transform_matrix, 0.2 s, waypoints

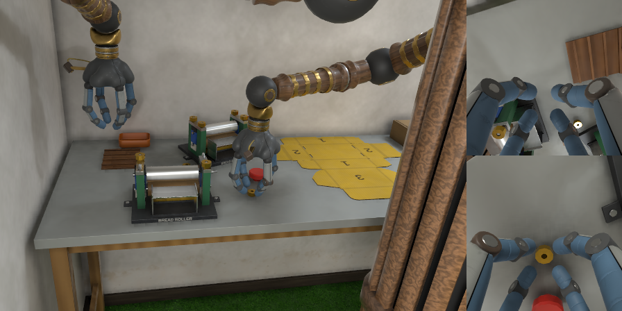R 435 193 32, 0 0 -100, 99 16 0, 39, tips 0 -29 178, 29 0 179, 0 29 179, -29 1 179. L 631 558 189, 1 0 -100, 94 35 1, 34, tips 0 26 178, 27 0 179, 0 -27 178, -26 0 179. Base. Camera -489 649 594, 84 -35 -41, -36 -93 6
right matrix: -0.160 0.987 -0.001 0.435 0.987 0.160 -0.001 0.193 -0.001 -0.001 -1.000 0.032; gripper: 0.039; thumb: 0.000 -0.029 0.178; index: 0.029 0.000 0.179; middle: 0.000 0.029 0.179; ring: -0.029 0.001 0.179
left matrix: -0.351 0.937 0.006 0.631 0.937 0.351 -0.001 0.558 -0.004 0.006 -1.000 0.189; gripper: 0.034; thumb: 0.000 0.026 0.178; index: 0.027 0.000 0.179; middle: 0.000 -0.027 0.178; ring: -0.026 0.000 0.179
base: 0.000 0.000 0.000

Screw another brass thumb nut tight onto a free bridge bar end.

right matrix: -0.146 0.989 0.001 0.435 0.989 0.146 -0.001 0.193 -0.001 0.001 -1.000 0.018; ring: -0.029 0.000 0.179
left matrix: -0.351 0.937 0.006 0.631 0.937 0.351 -0.002 0.559 -0.004 0.005 -1.000 0.190; gripper: 0.033; index: 0.027 0.001 0.179; ring: -0.025 -0.002 0.177
base: 0.000 -0.001 0.001
